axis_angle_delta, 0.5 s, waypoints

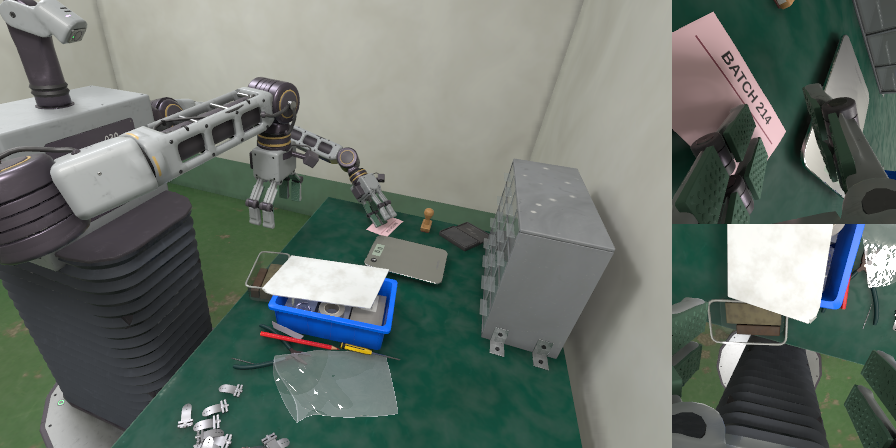R 503 68 266, 0 0 -100, 0 -100 0, 112. L 648 517 43, 70 -39 -60, 53 -28 80, 42. Camera 843 -539 667, -27 80 -53, 94 35 5

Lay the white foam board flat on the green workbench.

right position: 0.0 0.0 0.0; rotation: 0.72 -0.69 -0.03 0.1
left position: 0.0 0.0 -0.9
